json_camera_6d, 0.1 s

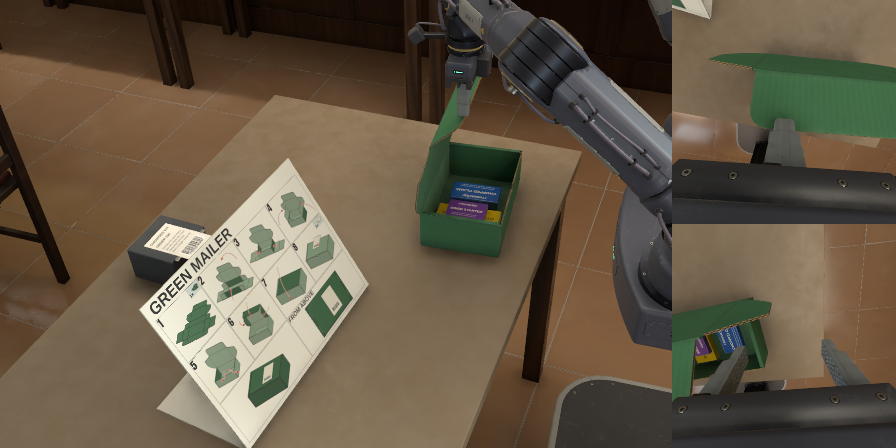R 311 -346 1700, 4 76 64, 44 -60 68, 82. L 235 -213 1465, 7 76 64, 32 -63 71, 0. Base. Camera 1093, -8 -77 -64
{"right": {"position": [0.311, -0.346, 1.700], "rotation": [-0.899, -0.252, 0.357, 0.435, -0.595, 0.676], "gripper": 0.082}, "left": {"position": [0.235, -0.213, 1.465], "rotation": [-0.943, -0.154, 0.293, 0.323, -0.626, 0.710], "gripper": 0.000}, "base": [0.000, 0.000, 0.000]}

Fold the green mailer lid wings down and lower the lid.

{"right": {"position": [0.311, -0.346, 1.699], "rotation": [-0.899, -0.252, 0.357, 0.435, -0.595, 0.676], "gripper": 0.082}, "left": {"position": [0.249, -0.194, 1.475], "rotation": [-0.943, -0.155, 0.294, 0.324, -0.626, 0.710], "gripper": 0.000}, "base": [0.000, 0.000, 0.000]}
